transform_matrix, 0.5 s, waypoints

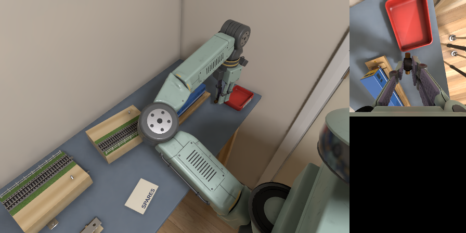R 543 -334 59, 0 0 -100, -93 36 0, 19. Base. Camera 298 276 636, 41 -54 -74, -79 -61 1
matrix: -0.356 -0.935 -0.001 0.543 -0.935 0.356 0.003 -0.334 -0.002 0.002 -1.000 0.059; gripper: 0.019
base: 0.000 0.000 0.000

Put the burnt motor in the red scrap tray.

matrix: -0.862 -0.506 0.003 0.525 -0.506 0.862 0.001 -0.375 -0.003 0.000 -1.000 0.063; gripper: 0.014
